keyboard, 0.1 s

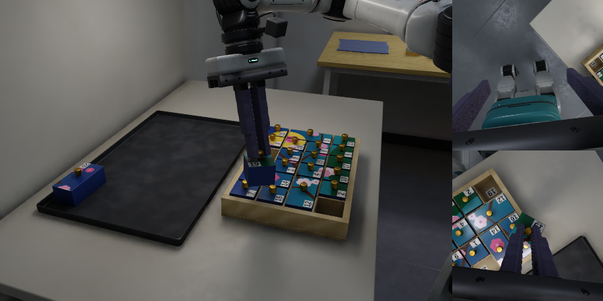R 54 336 621, 15 95 -29, -88 -1 -48, 12. L 264 122 316, 0 100 0, -57 0 82, 128. Base. Camera 484, 0 48 88, 100 1 0

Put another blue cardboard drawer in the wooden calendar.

R> d17 s5 q7 x12
